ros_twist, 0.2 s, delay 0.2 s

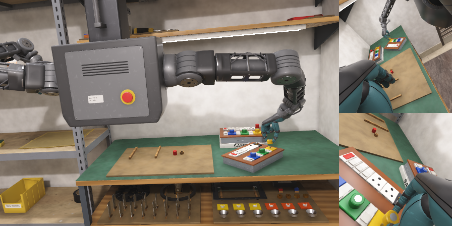R 415 -598 94, 2 -1 -100, 61 79 1, 10, tips 15 30 124, 15 65 125, 6 45 62, -10 43 55. L 261 381 419, 2 1 -100, -18 98 0, 96, tips 15 12 123, 21 -106 124, 4 -106 125, -13 -107 122. Base. Camera -923 -302 538, 97 13 -21, 12 -99 -8

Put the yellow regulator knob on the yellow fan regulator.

right_twist: {linear: {x: 0.000, y: 0.000, z: 0.000}, angular: {x: 0.00, y: 0.00, z: 0.00}}
right_gripper: {position: 0.000}
right_thumb: {thumb_x: 0.000, thumb_y: 0.000, thumb_z: 0.000}
right_index: {index_x: 0.000, index_y: 0.000, index_z: 0.000}
right_middle: {middle_x: 0.000, middle_y: 0.000, middle_z: 0.000}
right_ring: {ring_x: 0.000, ring_y: 0.000, ring_z: 0.000}
left_twist: {linear: {x: 0.000, y: 0.000, z: 0.000}, angular: {x: 0.00, y: 0.00, z: 0.00}}
left_gripper: {position: 0.096}
left_thumb: {thumb_x: 0.000, thumb_y: 0.000, thumb_z: 0.000}
left_index: {index_x: 0.000, index_y: 0.000, index_z: 0.000}
left_middle: {middle_x: 0.000, middle_y: 0.000, middle_z: 0.000}
left_ring: {ring_x: 0.000, ring_y: 0.000, ring_z: 0.000}
cmd_vel: {linear: {x: 0.000, y: 0.000}, angular: {z: 0.00}}
